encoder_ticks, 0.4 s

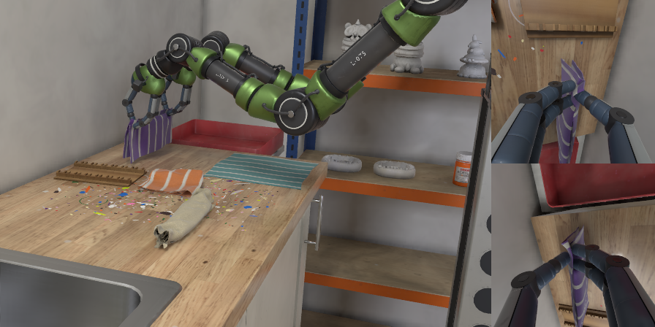R joints -10 35 81 -10 -60 -169, 781 -125 1026, 29 0 -96, -96 1 -29, 0, tips 0 -11 146, 12 7 147, -12 5 147. L joints -14 37 77 -14 -59 -165, 783 78 1025, 29 0 -96, 96 0 29, 0, tips 0 10 146, 12 -5 147, -12 -3 148. Torso joints 647. Base. Camera 93 1395 1330, 27 -92 -27, -95 -30 5
1936,2450,2965,1932,1371,125,0,0,-11,146,12,7,147,-12,5,147,1887,2469,2930,1889,1379,174,0,0,10,146,12,-5,147,-12,-3,148,647,0,0,2048

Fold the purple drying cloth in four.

1936,2450,2965,1932,1372,125,0,0,-1,142,12,0,144,-12,-2,144,1888,2469,2930,1890,1380,174,0,0,-1,141,12,3,143,-12,5,144,647,0,0,2048
